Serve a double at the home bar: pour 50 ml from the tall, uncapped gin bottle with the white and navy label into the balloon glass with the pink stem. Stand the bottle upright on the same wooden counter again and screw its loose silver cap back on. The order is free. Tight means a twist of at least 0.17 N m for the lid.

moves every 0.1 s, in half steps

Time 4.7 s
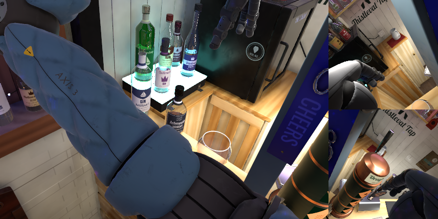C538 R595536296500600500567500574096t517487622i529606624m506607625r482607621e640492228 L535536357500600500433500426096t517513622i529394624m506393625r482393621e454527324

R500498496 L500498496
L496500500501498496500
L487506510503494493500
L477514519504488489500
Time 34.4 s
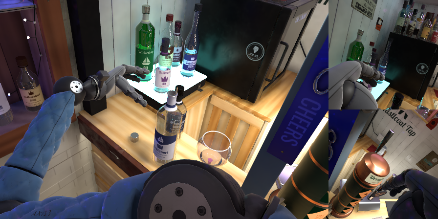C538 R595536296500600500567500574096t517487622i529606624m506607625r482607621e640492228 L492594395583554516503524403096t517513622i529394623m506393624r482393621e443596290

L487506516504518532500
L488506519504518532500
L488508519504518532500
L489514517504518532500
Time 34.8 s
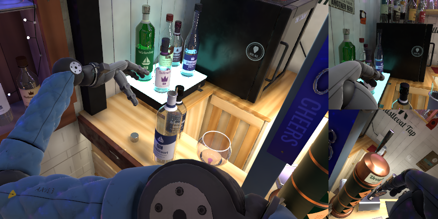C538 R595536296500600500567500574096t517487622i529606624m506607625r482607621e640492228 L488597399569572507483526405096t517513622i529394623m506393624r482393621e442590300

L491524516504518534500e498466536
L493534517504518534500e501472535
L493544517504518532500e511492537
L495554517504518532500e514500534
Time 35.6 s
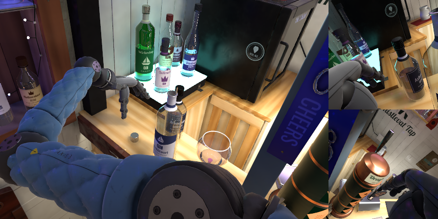C538 R595536296500600500567500574096t517487622i529606624m506607625r482607621e640492227 L485623408526597498446513417096t517513622i529394623m506393624r482393621e446583315

L504592517505516530500
L505588515504516527500e519484538
L504572510504512523500
L502550505504508517500
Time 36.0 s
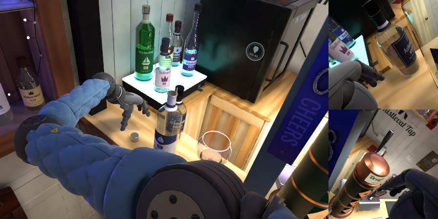C538 R595536296500600500567500574096t517487622i529606624m506607625r482607621e640492227 L485643413504600499435502424096t517513622i529394623m506393624r482393621e450580323

L502526501503504510500
L501508498
hold
hold
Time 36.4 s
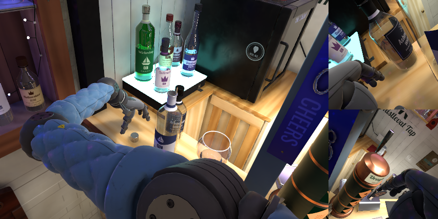C538 R595536296500600500567500574096t517487622i529606624m506607625r482607621e640492227 L485648413500600500433500426096t517513622i529394623m506393624r482393621e451580325

hold
L500510496t500495501i499505501m500506500r501506500
L499526497t500489502i499511501m500512500r501511500
L501538498t500488501i499514501m500512500r501511500
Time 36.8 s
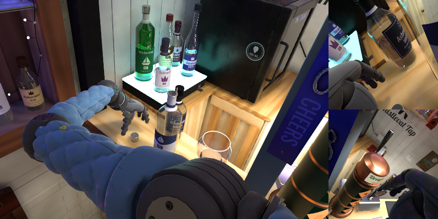C538 R595536296500600500567500574096t517487622i529606624m506607625r482607621e640492227 L485651414500600500433500425091t517507623i528400625m506400624r483399621e452582325

L501544498t500487500i499512500m500512500r501511500
L501540498t499488500i499511500m500512500r501511500
L501532496502502501500t500495500i500503500m500502500
L500528496t500483500i499510500m500506500r501506500
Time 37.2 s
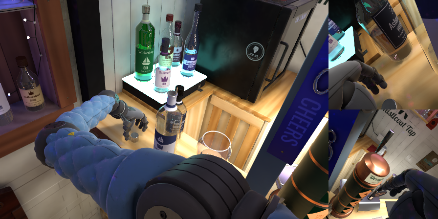C538 R595536296500600500567500574096t517487622i529606624m506607625r482607621e640492227 L485660414500600500433500426063t517493624i527414625m506413624r484413621e456588326

L500522496t500498500i500501500m500501500r500502500
L500510496t500487499i500507500m500505500r500502500
L500500496t500504500i500498500m500502500
Lm500501500
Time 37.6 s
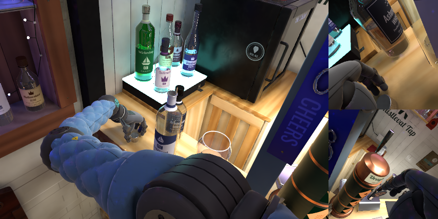C538 R595536296500600500567500574096t517487622i529606624m506607625r482607621e640492227 L485664414500600500433500426049t517483623i527419625m506416625r484416621e457590326

Lt500507500
Lt500497500i500503500m500503500r500503500
Li500505500m500505500r500505500
Lt500495500m500505500r500505500
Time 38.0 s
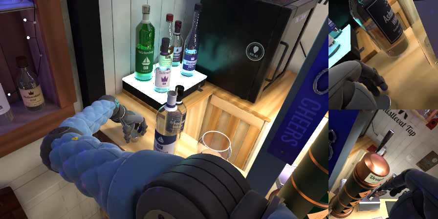C538 R595536296500600500567500574096t517487622i529606624m506607625r482607621e640492227 L485664414500600500433500426050t517486624i527420625m506419625r484419621e457590326

Lt500496500i500505500m500505500r500505500
Lt500496500i500505500m500505500r500505500
Li500505500m500505500r500505500
Lt500496500i499506500m500505500r500506500
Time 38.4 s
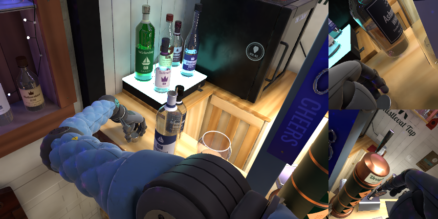C538 R595536296500600500567500574096t517487622i529606624m506607625r482607621e640492227 L485664414500600500433500426039t517481624i526426625m506425625r485425621e457590326

Lt500496500i499506500m500505500r501506500
Lt500496500i499506500m500505500r501506500
Lt500496500i499506500m500505500r501506500
Lt500495500i499506500m500505500r501506500
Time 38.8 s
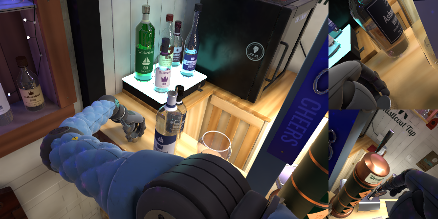C538 R595536296500600500567500574096t517487622i529606624m506607625r482607621e640492227 L485664414500600500433500426029t517477624i525433625m506432625r486433621e457590326

Lt499500500i500501500m500505500r501506500
Lt500492498i500505498m500502499r500505500
Lt502477494i499512496m500505498
Lt504466488i499518494m500508497
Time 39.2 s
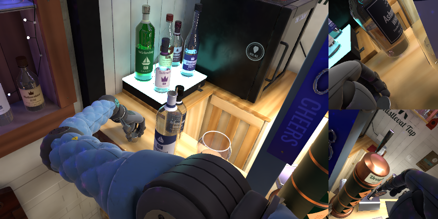C538 R595536296500600500567500574096t517487622i529606624m506607625r482607621e640492227 L485664414500600500433500426025t516476623i525435625m506433625r486439621e457590326

Lm500509496
L500494496500498500500t504468488i498520493m500512495r500502500
L500480496500492500500i498521492m500514495
L499462497500486500500t505468488
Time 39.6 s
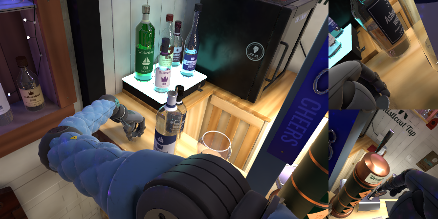C538 R595536296500600500567500574096t517487622i529606624m506607625r482607621e640492227 L485663414500600500435500424023t516473623i525435625m506432625r486441621e456589326

L500440496500480500500t506467487i498521492
L502424494500472500500t506465486i498522492e467448485
L507416492500468500500
L509412489500466500500
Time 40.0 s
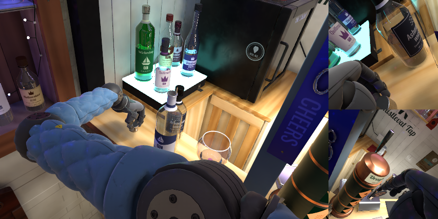C538 R595536296500600500567500574096t517487622i529606624m506607625r482607621e640491227 L485648414500600500451500413023t516473623i525436625m506432625r486441621e449578323

L513408488500464500500
L514406486499464497500e490504483
L517406485499462497500e498516488
L519406484500462500500
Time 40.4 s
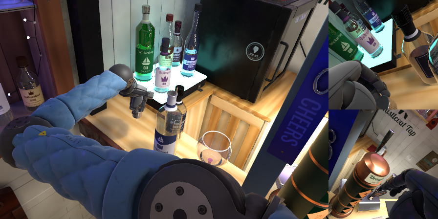C538 R595536296500600500567500574096t517487622i529606624m506607625r482607621e640492227 L488628411501600500477500403023t516473623i525436625m506432625r486441621e446578318

L520408482500464500500
L521408480498464499500
L523408481497462501500
L523408481499462502500t507465485m500515494
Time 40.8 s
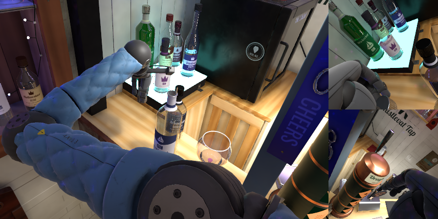C538 R595536296500600500567500574096t517487622i529606624m506607625r482607621e640491228 L493607408500600501506501400023t516473623i525436625m506432625r486441621e447576321

L523408479500464500500
L523408479498464499500
L523410479498464499500
L526416478498464499500
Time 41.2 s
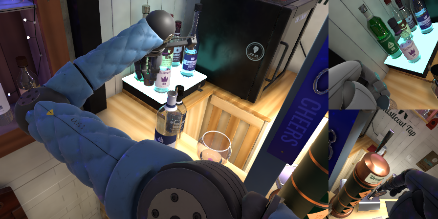C538 R595536296500600500567500574096t517487622i529606624m506607625r482607621e640491228 L497588404500600501534501406022t517473623i525435625m506432625r486441621e451567330

L532428474497464501500
L539444468497464501500t505466486i498523491
L548468461498464499500
L555490455498466499500
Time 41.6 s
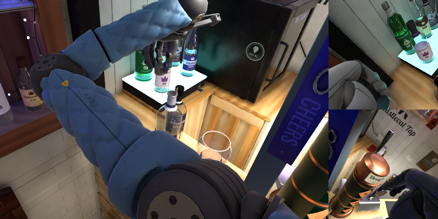C538 R595536296500600500567500574096t517487622i529606624m506607625r482607621e640491228 L506576398500600501559500419022t517473623i525435625m506432625r486441621e458554337

L552504456500472500500
L543512463500476500500e530450516
L524508477498456499500e536424512
L506498491498430499500e551404512
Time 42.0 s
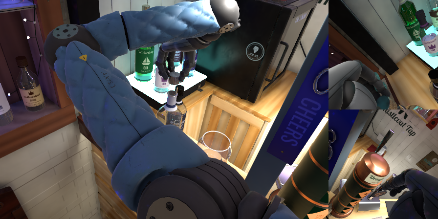C538 R595536296500600500567500574096t517487622i529606624m506607625r482607621e640492228 L515578391500600500578500438022t517473623i525435625m506432625r486441621e465541341

L501496496500416500500e564408513
L501496496500416500500e568426512
L501496496500444500500
L501496498503478499500
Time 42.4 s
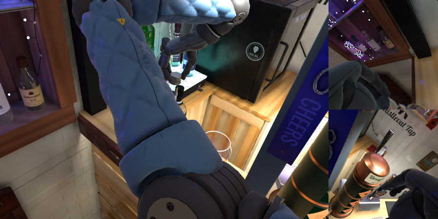C538 R596537296500600500567500574096t517487622i529606624m506607625r482607621e640492228 L515578391500600500599500490022t517473623i525435625m506432625r486441621e477525343

hold
L498496495500502500500
hold
hold
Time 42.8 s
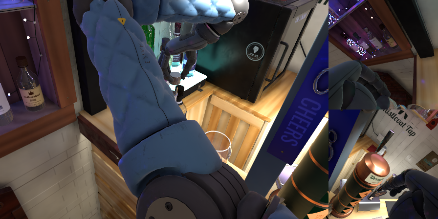C538 R595536296500600500567500574096t517487622i529606624m506607625r482607621e640491227 L515578391500600500600500491022t517473623i525435625m506432625r486441621e478525343

L501504498e504494500
L497512501e504492500
L496516500e504494500
L496518499e506496500
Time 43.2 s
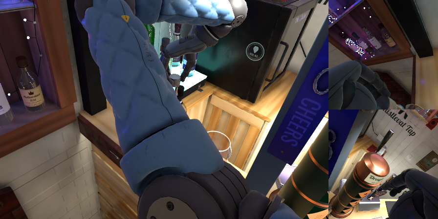C538 R595536296500600500567500574096t517487622i529606624m506607625r482607621e640491228 L515581392500600500600500491022t517473623i525435625m506432625r486441621e478524343

L500516496e506496500
L500516496e506494500
L500516496e508494501
L500516496e508494501
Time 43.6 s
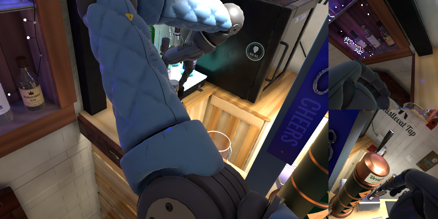C538 R595536296500600500567500574096t517487622i529606624m506607625r482607621e640492227 L514586392500600500600500491022t517473623i525435625m506432625r486441621e479523343

L500510496
hold
hold
L501500496501542498500e481490484
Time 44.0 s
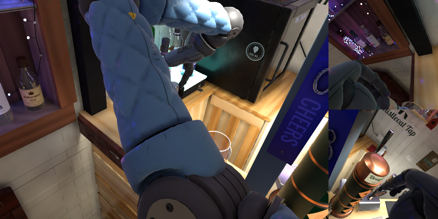C538 R595536296500600500567500574096t517487622i529606624m506607625r482607621e640492228 L514587392500600500600501491022t517473623i525435625m506433625r486441621e480522343

L501500496498586499500
L500500494498592499500
L500500494501584498500
L501500496501576498500t503466486e431556472
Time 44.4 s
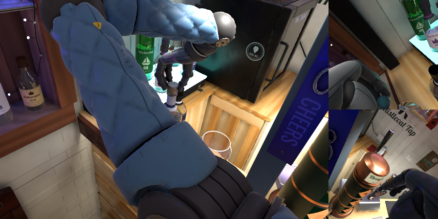C538 R595536296500600500567500574096t517487622i529606624m506607625r482607621e640492228 L514587392500600500574500433022t518473623i525435625m506433625r486441621e465528336

L506502496500570500500e450520465
L504502495500568500500e462486455
L503500493500570500500
L501502492500582500500e463482442
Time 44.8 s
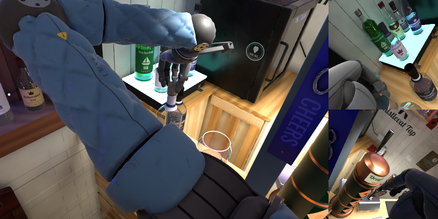C538 R595536296500600500567500574096t517487622i529606624m506607625r482607621e640491228 L515587392500600500529500404022t517473623i525436625m506433625r486441621e455528327

L499502493500590500500e467480442
L498502495500582500500
L500502496500572500500
L501502496500568500500
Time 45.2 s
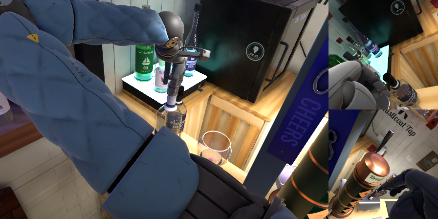C538 R595536296500600500567500574096t517487622i529606624m506607625r482607621e640491228 L515587391500600501467501405022t517473623i525436625m506433625r486441621e449526317

L500500496500568500500e486534498
L498502495500566500500e481564510
L500502496498566499500
L500502494497572501500
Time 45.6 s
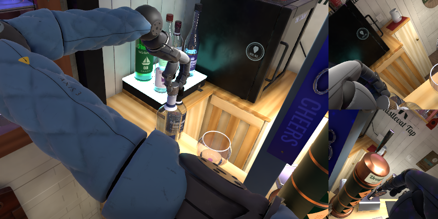C538 R595536296500600500567500574096t517487622i529606624m506607625r482607621e640491228 L515587391501600501426501433022t517473623i525436625m506433625r486441621e445536318

L500502494499576502500
L500502496499580502500
L500502496499592502500
L500502496499600502500
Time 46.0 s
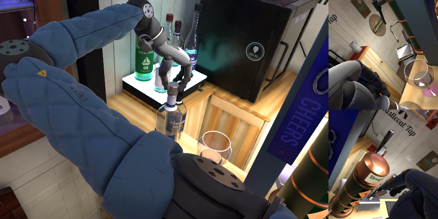C538 R595536296500600500567500574096t517487622i529606624m506607625r482607621e640491228 L515587391500600501400500490022t517473623i525436625m506433625r486441621e450547328

L500502496499602502500
L500502496499588502500
L500502496499548502500
hold
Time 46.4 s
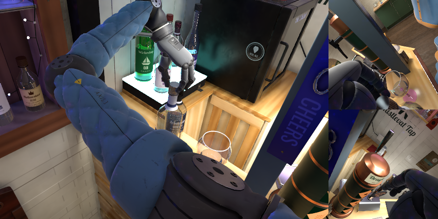C538 R595537297500600500567500574096t517487622i529606624m506607625r482607621e640491228 L515588391501600501412501547022t517473623i525436625m506433625r486441621e461557340

L499502493499502502500
hold
Lt503479494i499514496m500509497
Lt500496499i500502499m500502499
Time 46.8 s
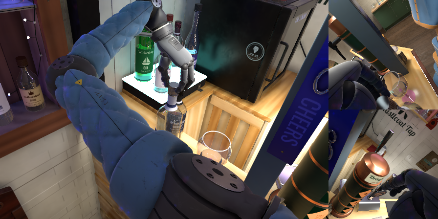C538 R595536296500600500567500574096t517487622i529606624m506607625r482607621e640491227 L514588391501600501412500548023t517474623i525436625m506433625r486441621e462558341

Lt500501500i500499500m500499500r500499500
Li500498500m500498500r500498500
Lt500501500i500498500m500498500r500497500
Li500498500m500497500r500497500
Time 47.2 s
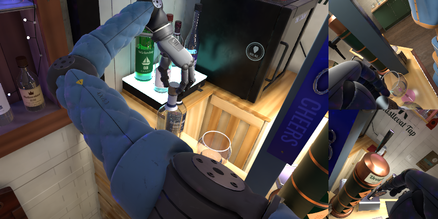C538 R595536296500600500567500574096t517487622i529606624m506607625r482607621e640491228 L514588391500600500412500548028t516476623i525433625m506431625r486440621e462558341

Lt500506500i501492500m500493500r499490500
Lt500509500i501490500m500491500r499489500
Lt500509500m500495500r499490500
Lt500504500r499492500
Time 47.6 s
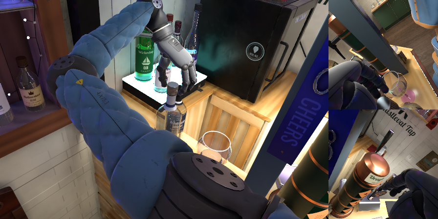C538 R595536296500600500567500574096t517487622i529606624m506607625r482607621e640491227 L514588391500600500412500548045t516485624i526424625m506422625r485428621e462558341

Lt500499500
hold
L500496496500484500500
L500496496500448500500
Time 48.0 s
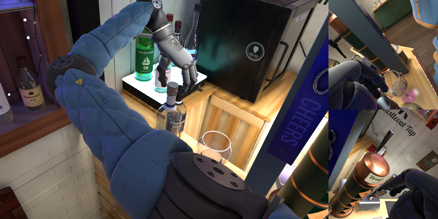C538 R595536296500600500567500574096t517487622i529606624m506607625r482607621e640491227 L514588391500600500410500543045t517484624i526423625m506423625r485423621e460557340

L502496494500418500500
L500494494500406500500e443444432
L502494494501406498500
L504494495501412498500
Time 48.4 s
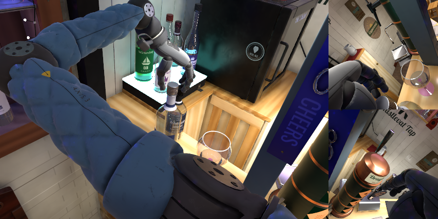C538 R595536296500600500567500574096t517487622i529606624m506607625r482607621e640492227 L514588391499600500402499478045t517484624i526423625m506423625r485423621e449545325

L505496498501416498500e479456455
L504496500501424498500
L503494499501430498500
L501494496503432499500
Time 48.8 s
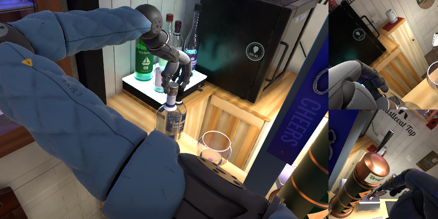C538 R595536296500600500567500574096t517487622i529606624m506607625r482607621e640492228 L515588391500600499432499427045t517484624i526423625m506423625r485423621e446535318

L501496496503432499500
L501496496501432498500e509494510
L501496496498428499500e505534530
L500494500500416500500
